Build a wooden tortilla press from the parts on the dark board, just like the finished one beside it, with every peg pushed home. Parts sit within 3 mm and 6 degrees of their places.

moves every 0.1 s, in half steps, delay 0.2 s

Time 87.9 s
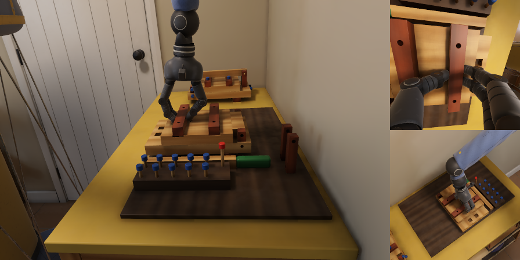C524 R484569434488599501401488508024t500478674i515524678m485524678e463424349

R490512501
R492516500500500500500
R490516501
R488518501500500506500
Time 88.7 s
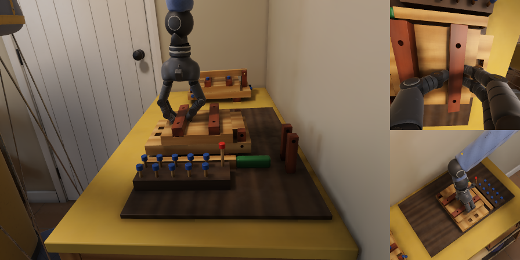C524 R484569434490600501401490508024t500478674i515524678m485524678e463425349

R490526501502500514500
R487526499501500510500
R487526499
hold
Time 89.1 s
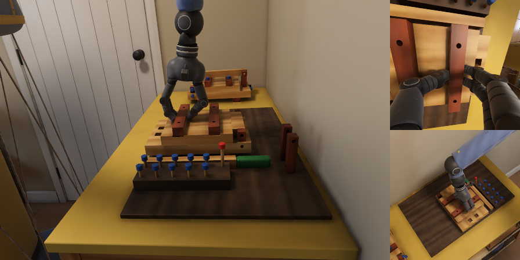C524 R484569434483599502402483508024t500478673i515525678m485525678e463425350

hold
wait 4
R485522500500500506500
R485518500501500502500
R485516500500500492500
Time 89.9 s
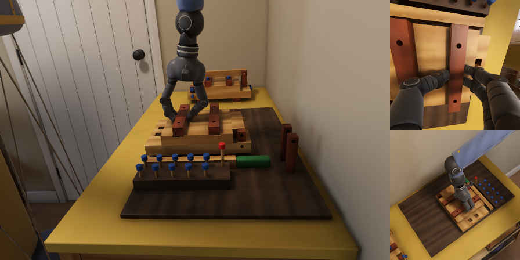C524 R484569434484599501402484508024t500478673i515525678m485525678e463425350

R484514500498500486500
R485516500499500488500
R487518499e497512497
R487520499500500500500e502510506
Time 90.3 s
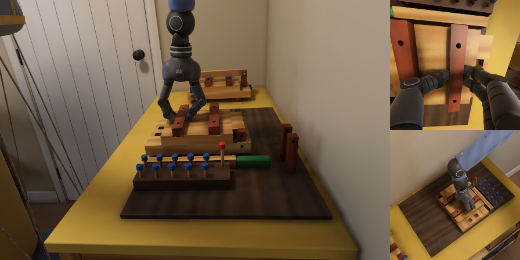C524 R483569434495600501400495508024t500477674i515524678m485524677e462425347

R487522499499500504500
R487524499501500510500
R489526499503500518500
R491528498502500522500
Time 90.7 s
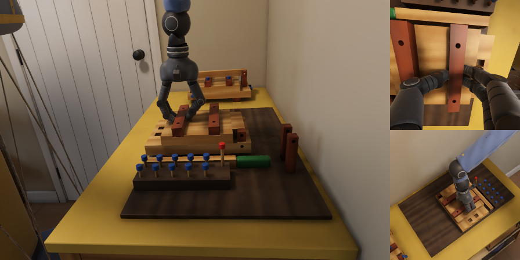C524 R483569434494600501401494508024t500477674i515524678m485524677e462424348

R491530498502500522500
R487530499500500516500
hold
hold
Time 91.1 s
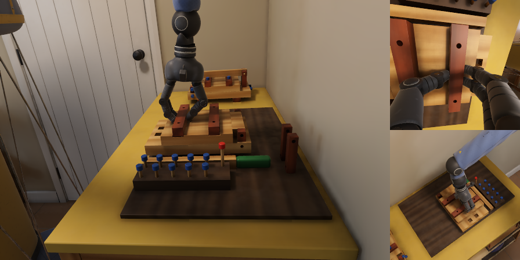C524 R484569434486599502401486508024t500479673i515525678m485525678e463425350

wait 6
R487526499
R487520499502500506500
R490516501501500504500
R492512500
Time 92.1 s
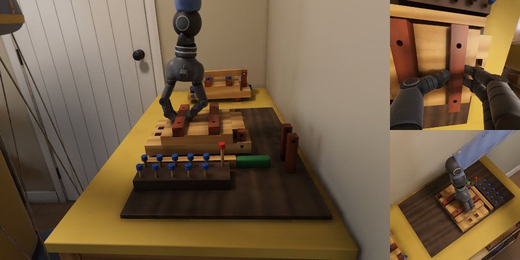C524 R484569434486599501401485508024t500479673i515525678m485525678e463425349

R494510500
R494510500501500504500
hold
hold
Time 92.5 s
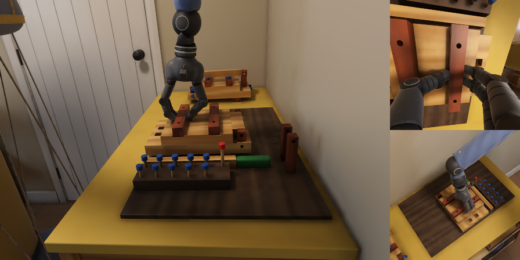C524 R484569434486599502401486508024t500479674i515525678m485525678e463424349

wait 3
R494508502
R494506502501500502500
R496504501500500500500
R496500501501500498500
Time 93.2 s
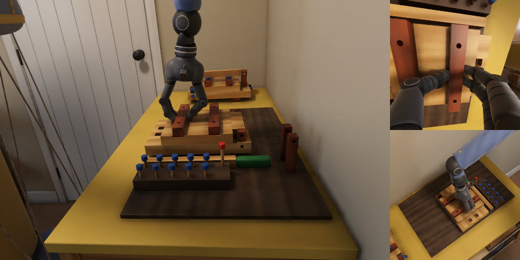C524 R484569434486599502401486508024t500478674i515525678m485525678e463424349

R494500502500500494500
R494500500499500490500
R492498500499500488500
R492498502499500490500
